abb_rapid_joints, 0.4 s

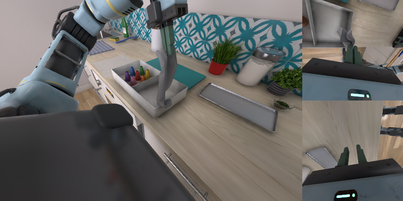R joints 149 39 -94 108 -63 88 -20, 456 -132 1038, 0 15 -99, -100 0 0, 24. L joints 143 59 -74 100 125 -105 53, 445 273 1128, -1 -37 -93, -2 -93 37, 3. Torso joints 343. Base. Head 49 46. Camera 188 61 1245, 45 53 -72, 76 -65 0
T_ROB_R: MoveAbsJ [148.7,39.1,-94.1,107.8,-62.8,87.6,-20.5], vmax, fine, tool0;
T_ROB_R: g_MoveTo 24.0;
T_ROB_L: MoveAbsJ [143.0,59.0,-73.8,100.0,124.8,-104.9,52.9], vmax, fine, tool0;
T_ROB_L: g_MoveTo 2.5;
Set_torso [342.9];
Set_base [0.0,0.0,0.0];
Set_head [49.4,45.7];

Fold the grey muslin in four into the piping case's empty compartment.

T_ROB_R: MoveAbsJ [148.6,39.1,-94.2,107.9,-62.8,87.6,-20.4], vmax, fine, tool0;
T_ROB_L: MoveAbsJ [139.3,68.2,-76.5,100.3,120.0,-106.3,41.4], vmax, fine, tool0;
T_ROB_L: g_MoveTo 0.0;
Set_base [0.0,0.2,0.0];
